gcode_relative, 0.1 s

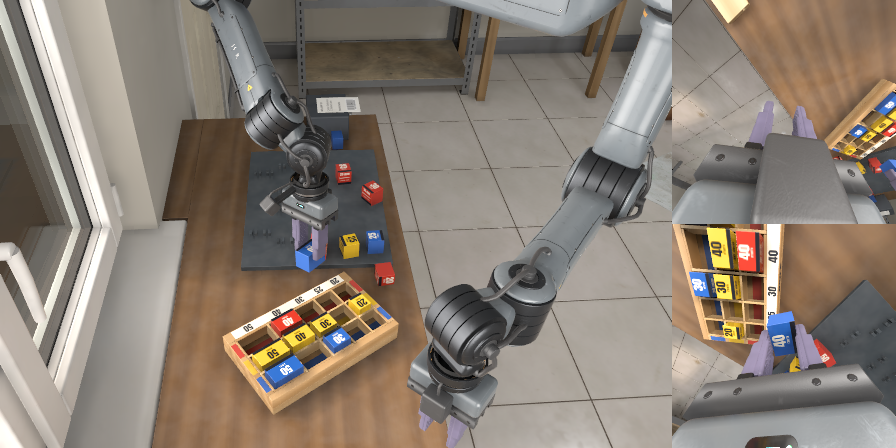R 254 -194 129, 9 7 -99, 2 -100 -7, 34. L 460 214 204, 0 0 -100, 0 -100 0, 30. Base. Camera 895 374 946, -59 -46 -66, -63 78 1

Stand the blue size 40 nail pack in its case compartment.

T1 G91 G1 X21.6 Y19.1 Z0.0 A-0.6 B0.9 C-2.2 S31.0
